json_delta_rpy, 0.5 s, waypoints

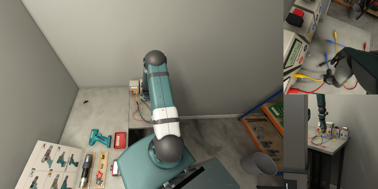R 554 -163 80, 54 35 -77, -58 -51 -64, 9, tips 17 30 106, 18 64 108, 6 43 74. Base. Camera 6 138 950, 53 -28 -80, -47 -88 0

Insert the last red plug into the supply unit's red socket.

{"arm": {"position": {"x": -139.6, "y": -9.0, "z": -0.9}, "rotation": {"roll": 3.7, "pitch": 25.7, "yaw": -22.2}, "thumb": {"thumb_x": 0.0, "thumb_y": -0.1, "thumb_z": 0.0}, "index": {"index_x": -0.2, "index_y": 0.2, "index_z": -0.1}, "middle": {"middle_x": 0.1, "middle_y": 0.2, "middle_z": -0.3}}}
